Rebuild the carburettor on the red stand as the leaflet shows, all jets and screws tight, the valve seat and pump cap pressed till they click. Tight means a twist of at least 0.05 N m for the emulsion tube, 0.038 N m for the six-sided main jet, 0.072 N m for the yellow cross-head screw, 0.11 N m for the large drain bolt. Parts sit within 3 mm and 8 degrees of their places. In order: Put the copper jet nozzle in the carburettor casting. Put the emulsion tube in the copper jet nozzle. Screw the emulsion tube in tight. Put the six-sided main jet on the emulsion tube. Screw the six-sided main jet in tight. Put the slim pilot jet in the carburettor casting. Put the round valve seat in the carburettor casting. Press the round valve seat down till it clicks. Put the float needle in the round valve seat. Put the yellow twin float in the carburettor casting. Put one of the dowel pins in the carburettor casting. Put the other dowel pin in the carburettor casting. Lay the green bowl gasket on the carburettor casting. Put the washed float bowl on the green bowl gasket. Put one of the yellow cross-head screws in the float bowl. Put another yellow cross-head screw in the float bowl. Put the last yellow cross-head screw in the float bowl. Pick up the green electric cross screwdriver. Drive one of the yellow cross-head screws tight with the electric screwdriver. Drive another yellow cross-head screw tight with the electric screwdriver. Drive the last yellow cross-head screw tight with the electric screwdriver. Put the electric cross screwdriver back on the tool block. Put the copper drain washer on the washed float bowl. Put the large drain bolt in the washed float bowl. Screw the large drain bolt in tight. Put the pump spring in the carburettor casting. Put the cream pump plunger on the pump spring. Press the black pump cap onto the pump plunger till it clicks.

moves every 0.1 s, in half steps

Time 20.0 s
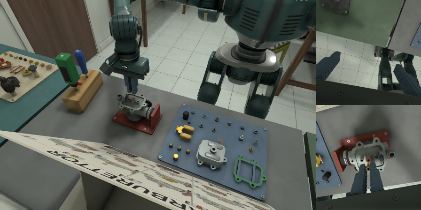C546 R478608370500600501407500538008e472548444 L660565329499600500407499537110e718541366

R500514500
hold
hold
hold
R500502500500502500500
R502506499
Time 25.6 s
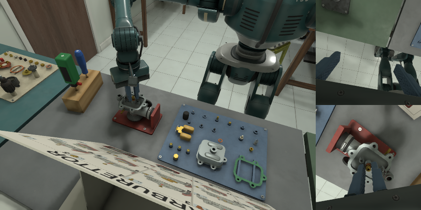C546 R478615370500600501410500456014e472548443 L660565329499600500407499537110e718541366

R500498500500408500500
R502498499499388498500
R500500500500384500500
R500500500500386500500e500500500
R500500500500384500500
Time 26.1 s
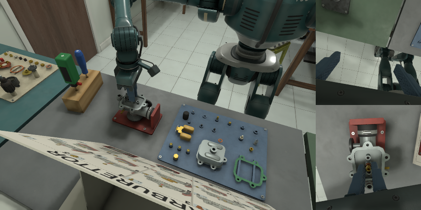C546 R478615370501600501488501401014e472548443 L660565329499600500407500537110e718541366

R500500500500386500500
R500500500500386500500e500500500
R500500500500384500500
R500500500500384500500
R498500501500386500500
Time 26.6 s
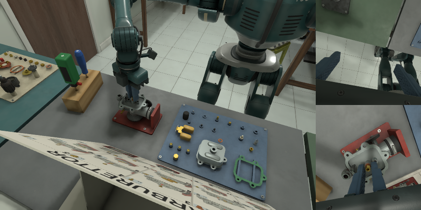C546 R478615370500600502583501444014e472549443 L660565329499600500407499537110e718541366

R498500501500386500500e500500500
R500500500499384498500
R502500499499384498500
R500500500500386500500e500500500
R500500500500386500500
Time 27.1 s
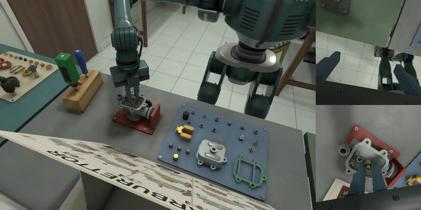C546 R478615370500600502589499546014e472549443 L660565329499600500407500537110e718541366

R500500500500384500500
R500502500500384500500e500502500
R500500500500384500500
R500498500500384500500
R500500500500386500500e500500500
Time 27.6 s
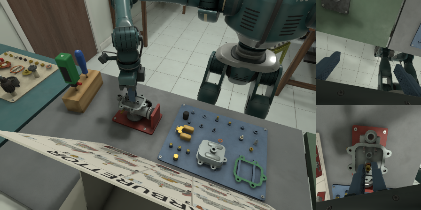C546 R478615370500600501499499600014e472550444 L660565329499600500407499537110e718541366

R500500500500384500500
R500500500500384500500
R500500500500392500486e500498500
R500500500500434500500
hold
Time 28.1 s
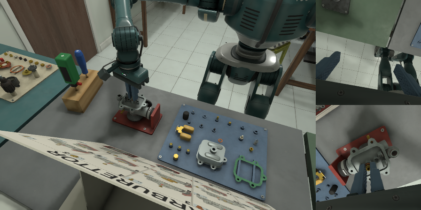C546 R478615370500600501419499558009e472550444 L660565329499600500407500537110e718541366

hold
R500500500500508500500
R500500500500548500500
R500500500500592500500
R500500500500612500500
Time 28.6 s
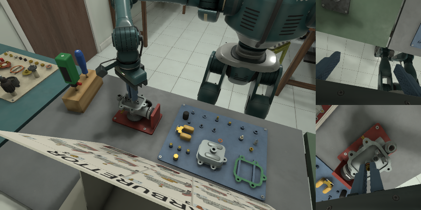C546 R478615370500600501443499582008e472550444 L660565329499600500407500537110e718541366

R500500500500614500500e501494497
R500500500500616500500
R500500500500614500500
R500500500500616500500
R500500500500616500500e501496497
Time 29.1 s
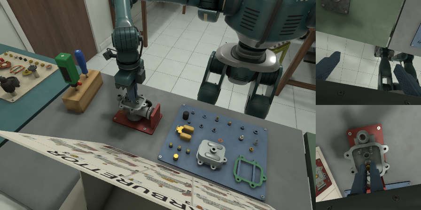C546 R478615370500600502546499589008e472550443 L660565329499600500407499537110e718541366

R500500500500616500500
R500500500500614500500
R500500500500614500500
R501500502500616500500e500494504
R501500502500616500500
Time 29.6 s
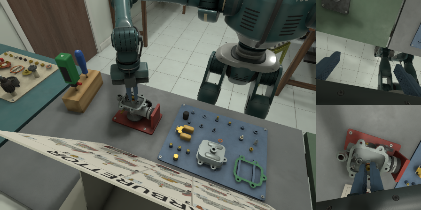C546 R478615370500600501600500500008e472549443 L660565329499600500407500537110e718541366

R501500502500616500500
R501500502500616500500
R501500502500616500500e501496497
R501500502500616500500
R500500500500616500500
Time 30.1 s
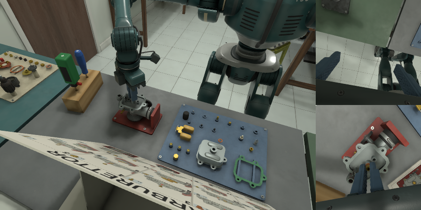C546 R478615370500600501546501411008e472548444 L660565329499600500407499537110e718541366

R502500499500614500500e501494497
R502500499500616500500
R502500499500616500500
R500500500499614498500
R500500500499616498500e501494502
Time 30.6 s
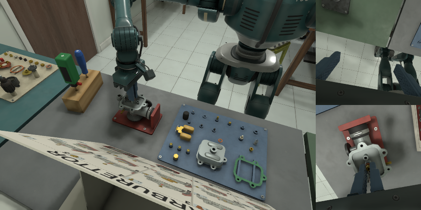C546 R478615370500600501443501418008e472548444 L660565329499600500407500537110e718541366

R500500500500608500500
R502500499500566500500
R502500499500524500500
hold
hold
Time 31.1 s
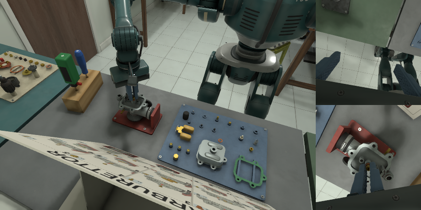C546 R478615370500600500409500458008e472547444 L660565330499600500407500537110e718541366

R500500500500500500510
R500500500500500500506
hold
hold
R500500500500492500500
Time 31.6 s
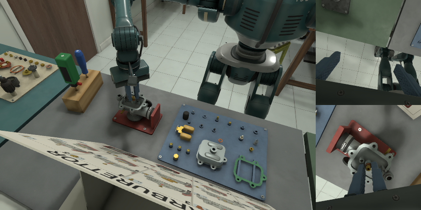C546 R478615370500600500410500457014e473547444 L660565329499600500407500537110e718541366

R500500500500452500500
R500500500500408500500
R500502500500388500500
R500500500500384500500e501496497
R500500500500386500500
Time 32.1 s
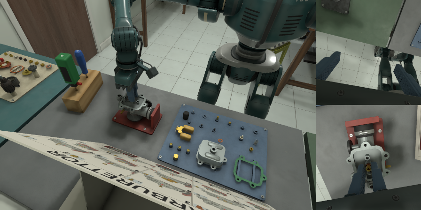C546 R478615370501600501477501403014e472548444 L660565329499600500407500537110e718541366

R500498500500386500500
R500500500500386500500
R500500500500384500500
R500500500500384500500e500498500
R498500501500386500500
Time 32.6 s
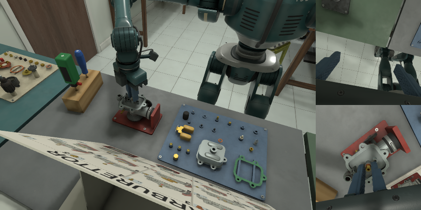C546 R478615370501600502576500435014e472548443 L660565329499600500407500537110e718541366

R500500500498384501500
R500502500500384500500
R500500500500386500500
R500500500500386500500e501496497
R500500500500384500500
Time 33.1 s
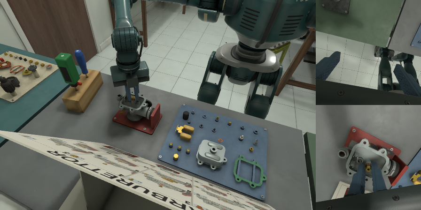C546 R478615370500600502593499537014e472549443 L660565329499600500407499537110e718541366

R500498500500384500500
R500500500500384500500
R500500500500386500500
R500502500500384500500e500498500
R500500500500384500500
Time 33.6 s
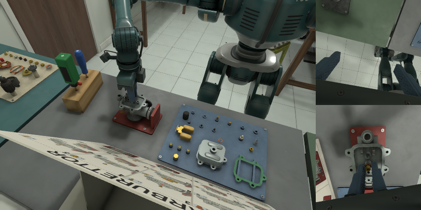C546 R478615370500600501510499600014e472550444 L660565329499600500407500537110e718541366

R500500500500384500500
R500502500500386500500
R500500500500386500500e500500500
R500500500500392500486
R500498500500434500500
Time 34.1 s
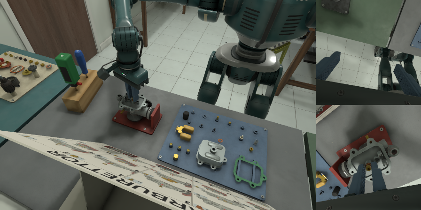C546 R478615370500600500420500560010e472550444 L660565329499600500407499537110e718541366

R500500500500478500500
hold
R500500500500508500500
R500500500500548500500
R500500500502592499500e501494497
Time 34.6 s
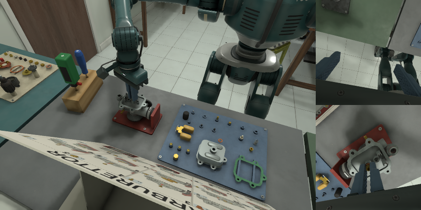C546 R478615370500600501435500576008e472550444 L660565329499600500407499537110e718541366

R500500500502612499500
R500500500500614500500
R500500500500616500500
R500500500500616500500e501494497
R500500500500616500500
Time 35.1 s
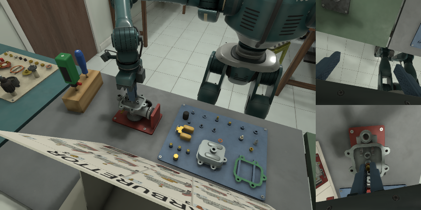C546 R478615370500600501537499593008e472549443 L660565329499600500407499537110e718541366

R500500500500616500500
R500500500500616500500
R500500500500616500500
R500500500500614500500e501494497
R500500500500616500500
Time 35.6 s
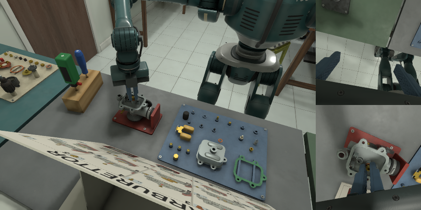C546 R478615370500600501599500510008e472549443 L660565329499600500407500537110e718541366

R500500500500614500500
R500500500500614500500
R500500500500616500500e501494497
R500500500500616500500
R500500500500614500500
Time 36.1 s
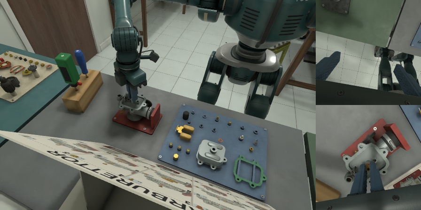C546 R478615370500600501555501416008e472548443 L660565329499600500407500537110e718541366

R500500500500608500500
R500500500500584500500
R500500500500554500500e501496497
R500500500500540500500
R500500500500538500500
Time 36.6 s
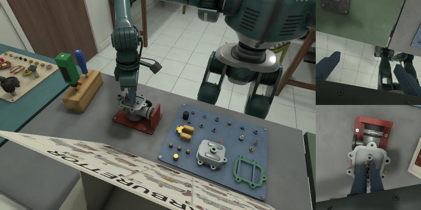C546 R478615370500600501495501400008e472548443 L660565329499600500407499537110e718541366

R500500500500538500500
R500500500500542500500
R500500500500570500500
R500500500500600500500e501492502
R500500500500612500500
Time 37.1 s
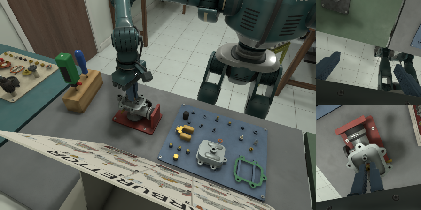C546 R478615370500600501434501425008e472548443 L660565329499600500407500537110e718541366

R500500500500606500500
R500500500500568500500
hold
hold
hold
R500500500499500498510
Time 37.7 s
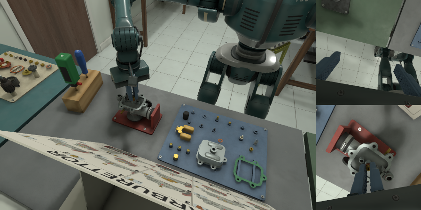C546 R478615370500600501410500457008e472548443 L660565329499600500407500537110e718541366

R500500500499500498506
R500500500500500500500
hold
R502500499500474500500
R500500500500430500500
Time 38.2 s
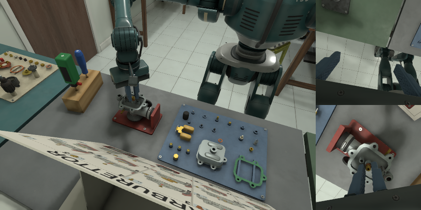C546 R478615370501600501413501451014e472548444 L660565329499600500407500537110e718541366

R500500500500400500500e500498500
R500500500500392500500
R500500500500390500500
R500500500500390500500
R500500500500388500500e500500500
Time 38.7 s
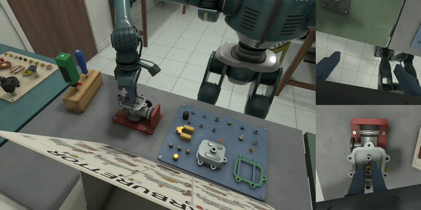C546 R478615370501600501494501400014e472549443 L660565329499600500407500537110e718541366

R500500500498388501500
R500500500498390501500
R500500500500390500500e500500500
R500500500500390500500
R500500500500388500500
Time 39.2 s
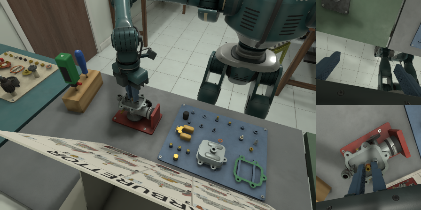C546 R478615370501600501583500445014e472549443 L660565329499600500407499537110e718541366

R500502500500388500500
R500500500500390500500e501496497
R500500500500390500500
R500498500500390500500
R498500501500390500500
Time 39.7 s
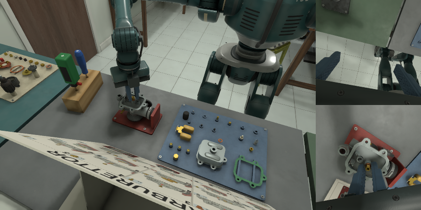C546 R478615370500600502590499545014e472549443 L660565329499600500407499537110e718541366

R500500500500388500500
R500500500500390500500e500498500
R500500500500390500500
R500500500500414500486
R501502502500458500500
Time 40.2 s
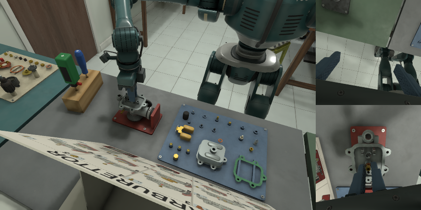C546 R478615370500600501513499599009e472550444 L660565329499600500407500537110e718541366

R500500500
hold
R500500500500526500500
R500500500500570500500
R500500500500600500500e501494497
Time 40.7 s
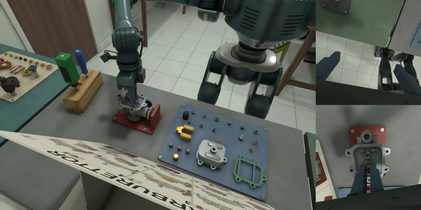C546 R478615370500600501532499595008e472550444 L660565329499600500407499537110e718541366

R500500500500610500500
R500500500500612500500
R500500500500610500500
R500500500500610500500e501492502
R500500500500610500500
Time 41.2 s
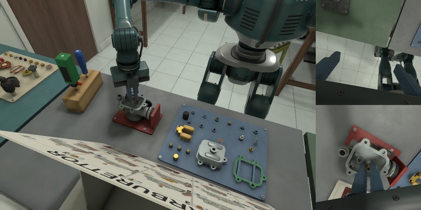C546 R478615370500600501598500521008e472549443 L660565329499600500407500537110e718541366

R500500500500612500500
R500500500500610500500
R500500500500596500500
R500500500500572500500
R500500500500556500500
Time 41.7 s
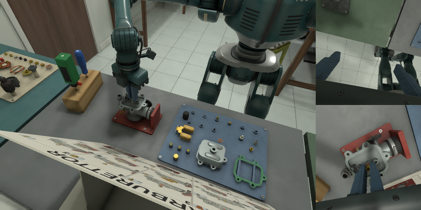C546 R478615370500600501576501435008e472549443 L660565329499600500407500537110e718541366

R500500500500552500500e501492502
R500500500500552500500
R500500500500550500500
R500500500500550500500
R500500500500550500500
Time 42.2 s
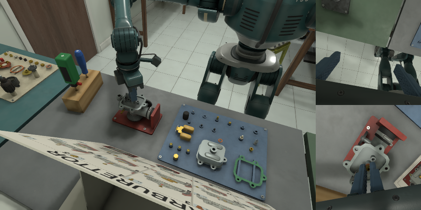C546 R478615370501600501536501407008e472548443 L660565329499600500407499537110e718541366

R500500500500550500500
R500500500500550500500
R500500500500496500500
hold
hold
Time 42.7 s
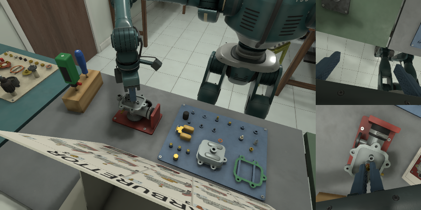C546 R478615370501600501519501402008e472549443 L660565329499600500407500537110e718541366

hold
hold
R500500500500506500500
R500500500500512500500
R500500500500516500500
R500500500500514500500
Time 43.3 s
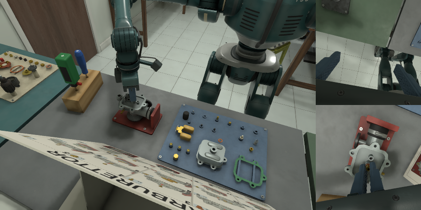C546 R478615370501600501512501401008e472549443 L660565329499600500407500537110e718541366

R500500500500508500500
R500500500500504500500
hold
hold
R500500500500506500500
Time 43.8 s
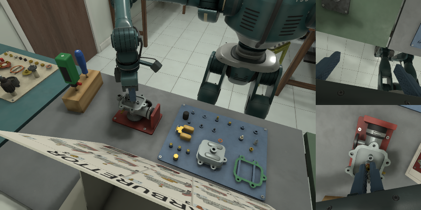C546 R478615370501600501508501400008e472549443 L660565329499600500407499537110e718541366

R500500500500512500500
R500500500500514500500
R500500500500512500500
R500500500500508500500
hold
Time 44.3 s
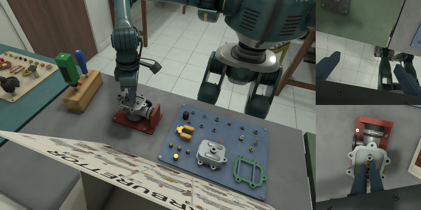C546 R478615370501600501498501400008e472549443 L660565329499600500407499537110e718541366

hold
R500500500500504500500
R500500500500508500500
R500500500500508500500
R500500500500508500500
